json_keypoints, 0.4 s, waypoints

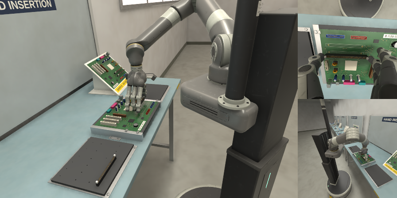R 483 134 88, -1 1 -100, -56 83 1, 132, tips 0 -81 176, 30 96 176, 0 74 179, -30 95 177. Base. Camera -322 658 575, 72 -53 -45, -61 -79 -6
{"arm": {"points": [484.1, 133.0, 208.1, 525.9, 70.9, 87.3, 440.9, 197.2, 88.9], "thumb": [0.0, -81.3, 176.0], "index": [30.3, 95.7, 176.3], "middle": [0.0, 74.3, 178.8], "ring": [-30.3, 94.8, 176.6]}, "base": [0.0, 0.0, 0.000]}

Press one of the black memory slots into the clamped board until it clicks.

{"arm": {"points": [485.8, 129.2, 203.0, 523.9, 72.5, 82.8, 447.3, 186.5, 83.2], "thumb": [0.0, -68.3, 178.8], "index": [30.3, 95.9, 176.2], "middle": [0.0, 54.3, 180.8], "ring": [-30.3, 94.7, 176.7]}, "base": [0.2, 0.0, 0.000]}
